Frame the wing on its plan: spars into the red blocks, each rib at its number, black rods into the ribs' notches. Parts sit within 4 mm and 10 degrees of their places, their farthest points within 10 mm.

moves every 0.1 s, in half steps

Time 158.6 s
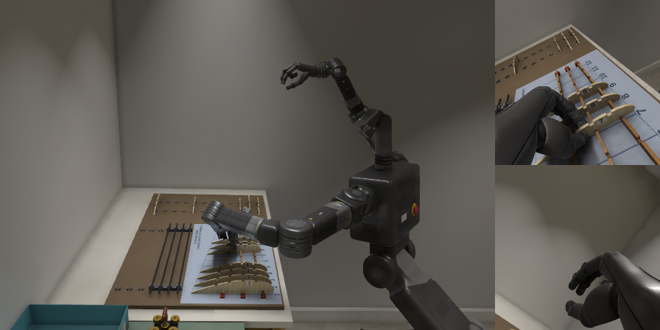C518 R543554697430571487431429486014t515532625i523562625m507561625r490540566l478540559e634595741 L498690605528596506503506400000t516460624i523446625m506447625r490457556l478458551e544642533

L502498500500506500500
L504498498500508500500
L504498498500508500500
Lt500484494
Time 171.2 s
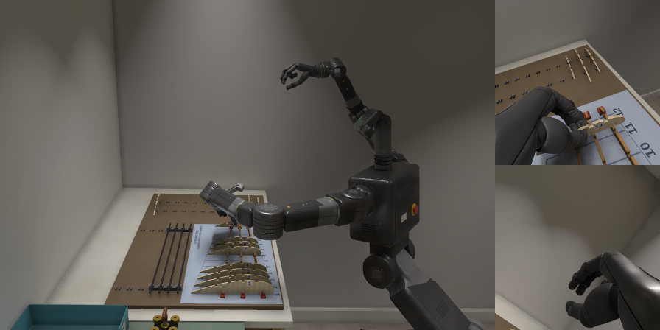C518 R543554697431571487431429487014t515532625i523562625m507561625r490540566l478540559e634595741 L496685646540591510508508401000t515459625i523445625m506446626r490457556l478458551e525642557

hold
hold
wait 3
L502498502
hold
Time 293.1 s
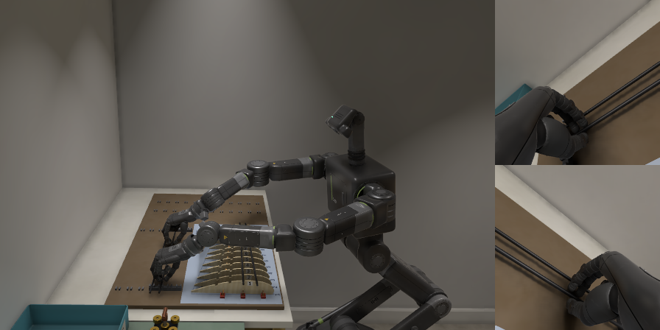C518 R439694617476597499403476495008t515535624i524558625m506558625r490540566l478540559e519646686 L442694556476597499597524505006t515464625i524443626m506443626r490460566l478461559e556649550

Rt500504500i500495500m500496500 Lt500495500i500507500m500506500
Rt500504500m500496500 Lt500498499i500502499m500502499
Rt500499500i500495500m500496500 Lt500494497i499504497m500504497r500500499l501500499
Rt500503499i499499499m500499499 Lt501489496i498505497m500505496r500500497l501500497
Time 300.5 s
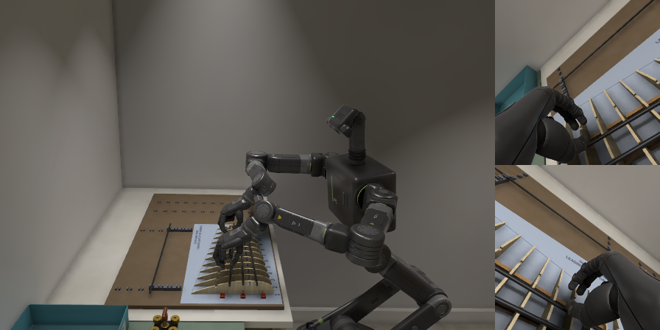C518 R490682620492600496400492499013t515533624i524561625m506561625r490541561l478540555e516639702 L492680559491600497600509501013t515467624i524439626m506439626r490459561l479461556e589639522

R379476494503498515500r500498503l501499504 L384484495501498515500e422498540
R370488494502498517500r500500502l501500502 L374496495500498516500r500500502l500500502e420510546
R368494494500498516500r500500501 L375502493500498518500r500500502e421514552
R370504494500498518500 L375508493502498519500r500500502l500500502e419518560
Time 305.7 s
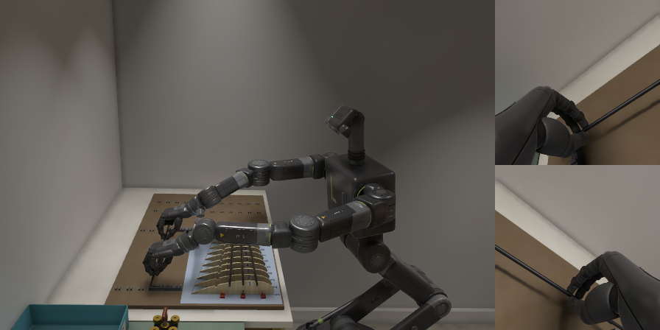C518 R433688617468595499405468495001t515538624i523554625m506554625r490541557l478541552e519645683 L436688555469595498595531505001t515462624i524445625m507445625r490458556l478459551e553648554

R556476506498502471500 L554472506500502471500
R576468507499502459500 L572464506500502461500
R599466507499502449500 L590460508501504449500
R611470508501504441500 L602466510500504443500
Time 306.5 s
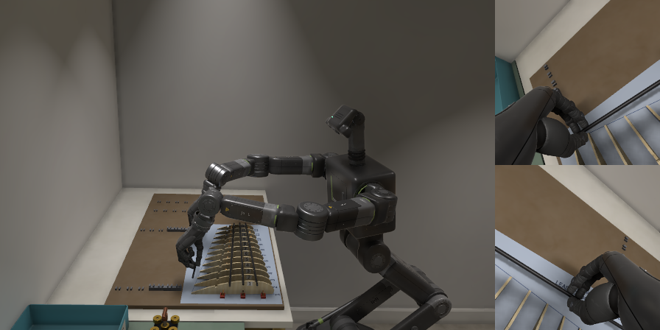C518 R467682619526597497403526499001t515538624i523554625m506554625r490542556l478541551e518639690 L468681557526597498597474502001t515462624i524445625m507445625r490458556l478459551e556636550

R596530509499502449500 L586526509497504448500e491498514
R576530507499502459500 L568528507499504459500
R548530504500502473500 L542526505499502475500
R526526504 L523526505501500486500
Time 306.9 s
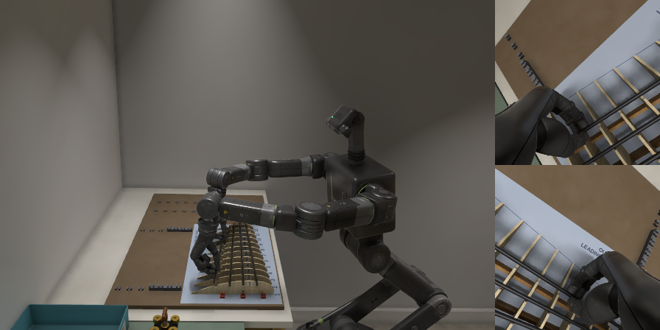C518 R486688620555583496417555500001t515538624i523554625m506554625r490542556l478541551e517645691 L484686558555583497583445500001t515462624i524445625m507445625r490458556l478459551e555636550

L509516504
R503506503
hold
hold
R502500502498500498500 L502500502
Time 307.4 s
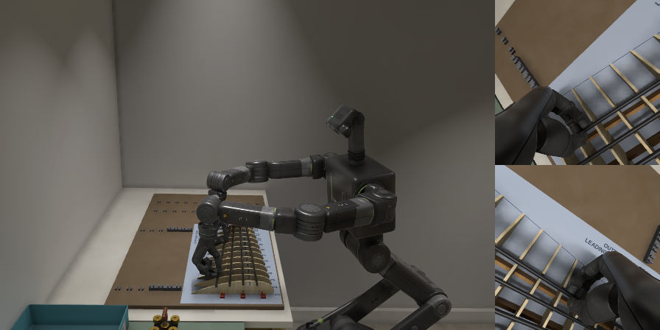C518 R487690620557582496418557500001t515538624i523554625m506554625r490542556l478541551e517646691 L486688558557582497582443500001t515462624i524445625m507445625r490458556l478459551e555637550

R503504503 L502502502498502500500
R503508503 L502506502
R502510502 L503508503
R502510502 L503510503
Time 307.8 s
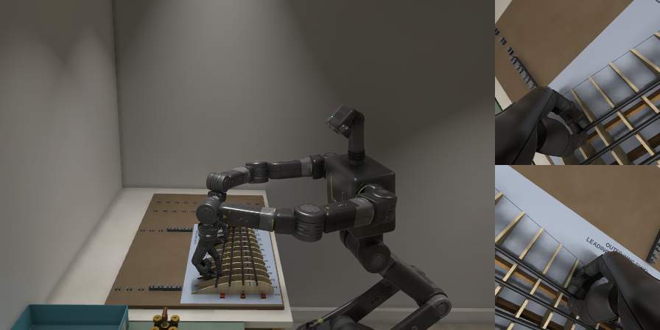C518 R487692620558582496418558500001t515538624i523554625m506554625r490542556l478541551e517647692 L485690558557582496582443499001t515462624i524445625m507445625r490458556l478459551e555638551

R502510502 L503510503
R502510502 L502510502
R502510502 L502508502
L502508502
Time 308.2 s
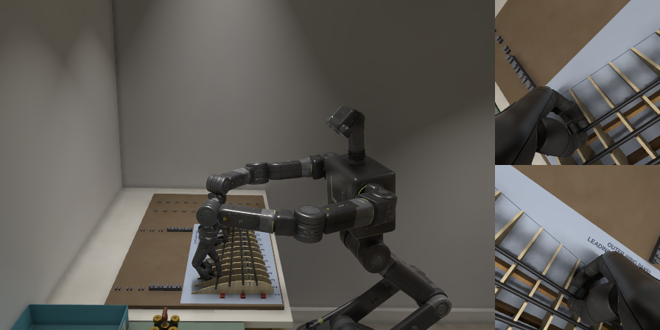C518 R487693620557582496418557500001t515537624i523554625m506554625r490542556l478541551e517648692 L486691558557582496582443500001t515462624i524446625m507446625r490458556l478459551e555639551

L502504502
Rt500510497i500496499m500497499r500501499
hold
hold
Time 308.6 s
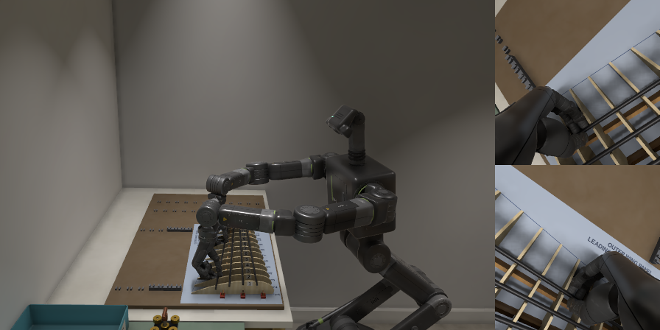C518 R487694620557582496418557500001t515537624i524553625m506553625r490543556l478541551e517648692 L485692558557582496582443500001t515462625i524446625m507446625r490458556l478459551e555639551

R503502503t500505498i499498499m500499499 L502500500t501494498i499502499m500502499
R503500503t500501500i499500500m500500499 Lt500499500i500500501m500501500
Rt500499500i500501500m500501500 L504498501t500501500i500499500m500499500
R503498503t500499500i500502500m500502500r500499500 Lt500501500i500498500m500498500
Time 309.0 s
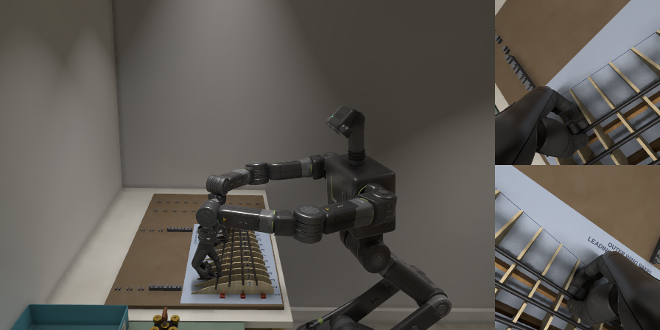C518 R487694620557582496418558500004t514535624i523554625m506554624r490543556l478541551e517648692 L485692558557582496582443499004t515464625i524446626m507446625r490458556l478459551e555639551

R503496503t500498500i500503500m500503501 L503494503t500501500i500497500m500497500
R502492502t500498500i500503500m500503500 L502492502t500502500i500497500m500497500
R502486502t500497500i500503500m500503500 L502484502t500504500i500495500m500495500r500500503l500500502
R502476502500500502500i500504500m500504500r500499502l500499501 L503476503t500503499r500501504l500501503
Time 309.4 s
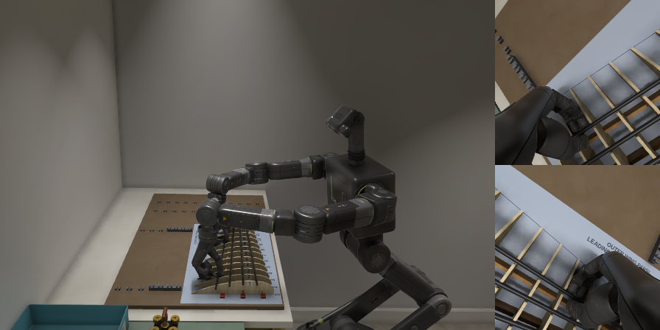C518 R487693620558582496418558500009t514533624i523557625m506557624r490542556l478541551e517648692 L485691558557582496582443500010t515467625i524442625m507442625r490458556l478459551e555639551

R506456501499500506500t501500500i500504500r500499503l500499504 L505454503499500504500r500502507l501502506
R510434502499500512500r500499507l500499503 L510436502500498510500l501501503
R522420503501498525500l501499505 L520420502500496527500r500500504
R532414503504496540500r500499504l501499504 L533414501501496541500r500500502l500500502e576470416
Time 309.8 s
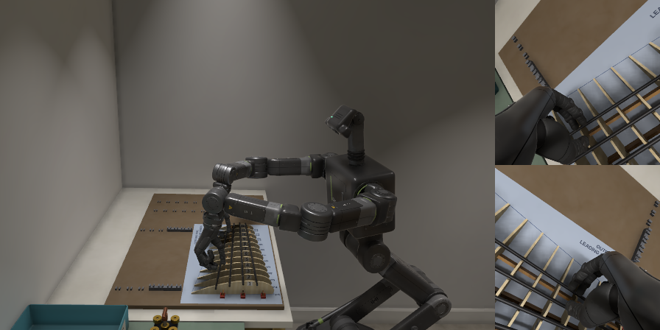C518 R488681620548588496412548500013t515533624i523561625m506561625r490540563l479540556e517642694 L487679558548588496588452501014t515468624i524439626m507439625r490459564l478460556e559634546

R542416503503494554500r500500502l501499504 L543414501503494554500t500500501r500500502e601476403
R547416502503494562500r500500502l500500502e501428531 L549416502503494560500r500500502e612486410
R548426504503494562500r500500502e505428524 L548426504503494562500t500499500l500500502e612500420
R544440504504494556500m500501500 L543440507502496558500r500500501e600508438
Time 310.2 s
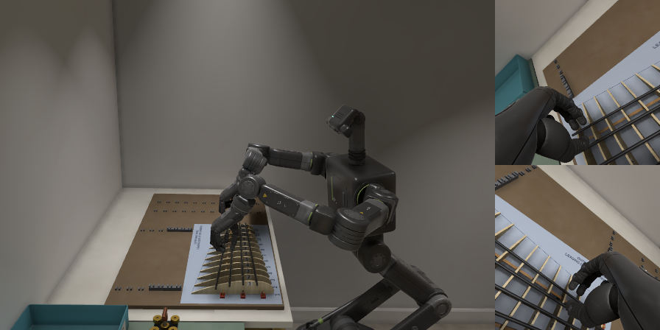C518 R495668620516599499401515497013t515533624i523561625m506561625r490540565l479539559e517630700 L493666558516599499599484504014t515468625i524439626m507439625r490459566l478461558e580631528

R532466503503496544500 L533464507502496546500l501500501
R520492502500498529500 L521492507502498529500
R510510502499498514500 L511510505
R503508503 L503508503501500504500
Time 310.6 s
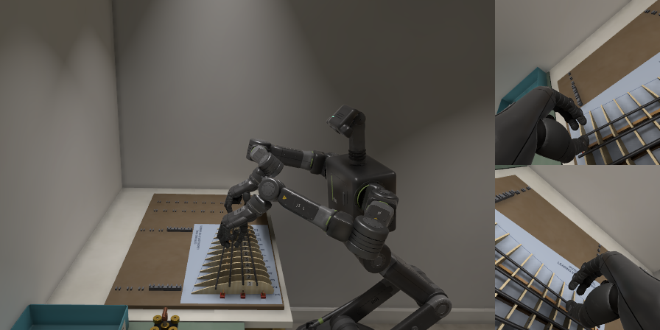C518 R498665620493600500400493495013t515533624i523561625m506561625r490540566l479539559e518626701 L497663559494600499600506506013t515467624i524439626m507439625r490460566l479460559e591634522

hold
hold
R505496503t500499500i500501500m500501500 L505494503t500501500i500499500m500499500
R512486503t500493500i500507500m500507500e505478497 L512486503t500506500i500494500m500493500
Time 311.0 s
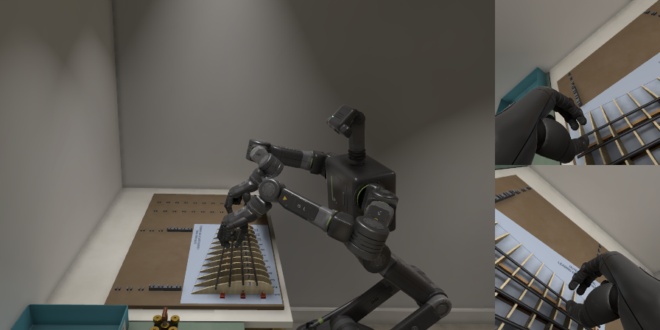C518 R499665620493600500400493495015t515532624i523562625m506562625r490540566l479539559e518626701 L497663559493600500600507506015t515468624i524438625m507438625r490460566l479460559e592634522

R518472504t500488500i500512500m500512500e508462500 L520474504t500512500i500488500m500488500
R532454505t500484500i500516500m500516500e515442499 L532458505t500516500i500484500m500484500
R542442505t500482500i500517500m500517500e519432496 L542446505t500518500i500483500m500483500
R550432505t500483500i500516500m500516500e525426497 L550436505t500517500i500483500m500483500
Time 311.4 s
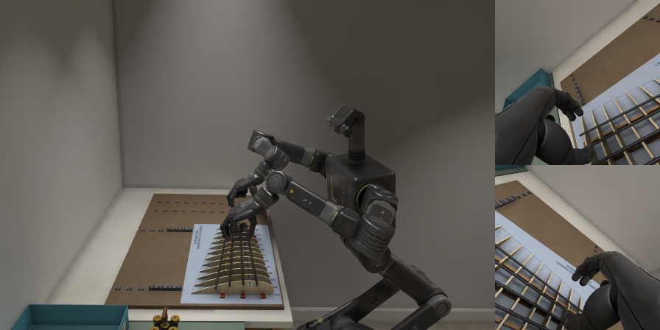C518 R504657621493600500400493495054t515513624i523581625m506582625r490540566l479539559e520617701 L503655559493600500600507506053t515487624i524419626m507419625r490460566l479460559e595632521

R550430505e530424492 L552436505
R550430505e535422498 L550436505
R546436504e537426498 L546440506
R538448504e531444499 L536452504
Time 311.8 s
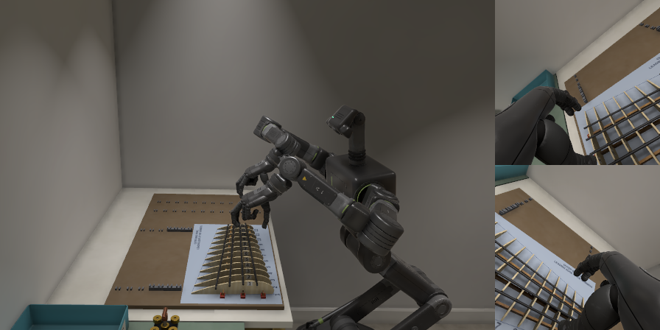C518 R513645621493600500400493495069t515504624i523589625m506589625r490540566l479539559e526602701 L512644560493600500600507506070t515495624i524411626m507411625r490460566l479460559e599629520

R526462504 L526464504
R513480505 L514482503
R505492503
hold
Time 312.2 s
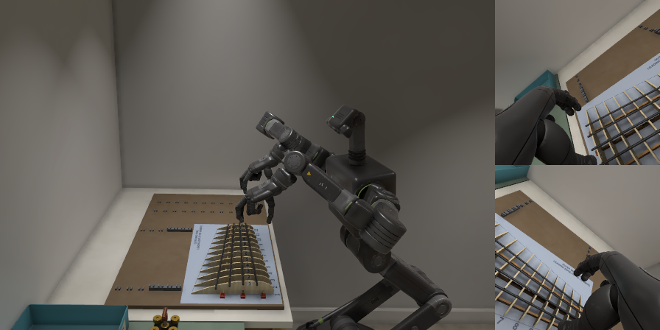C518 R516641621493600500400493495069t515504624i523589625m506589625r490540566l479539559e529598701 L515641560493600500600507506070t515495624i524411626m507410625r490460566l479460559e600627519

hold
hold
hold
hold
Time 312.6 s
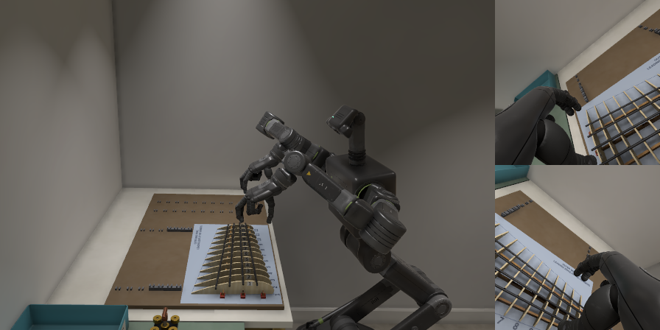C518 R516641621493600500400493495069t515504624i523589625m506589625r490540566l479539559e529598701 L515641560493600500600507506070t515495624i524411626m507410625r490460566l479460559e600627519

hold
hold
hold
hold
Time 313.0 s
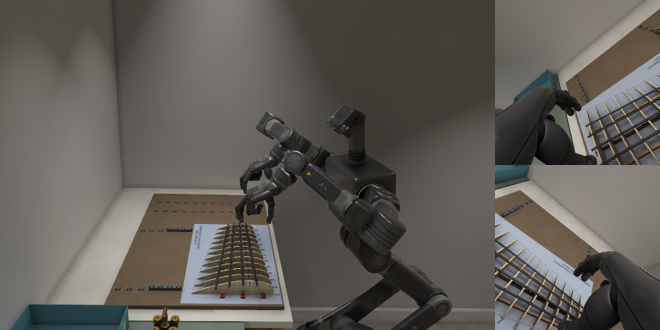C518 R516641621493600500400493495069t515504624i523589625m506589625r490540566l479539559e529598701 L515641560493600500600507506070t515495624i524411626m507410625r490460566l479460559e600627519

done
